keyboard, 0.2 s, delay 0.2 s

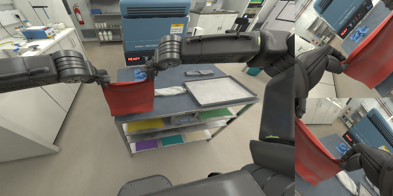R 12 274 397, -4 99 13, -34 -13 93, 0, tips 13 34 104, 17 46 105, 3 45 105, -11 40 102, -23 41 92. L -190 294 359, -1 99 14, 2 14 -99, 0, tips 13 -37 103, 18 -48 105, 3 -47 104, -10 -44 102, -23 -46 92. Base. Camera 504, 0 72 69, 100 0 0

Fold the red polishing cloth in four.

R> a2 f13 w12 L> a3 f12 w12
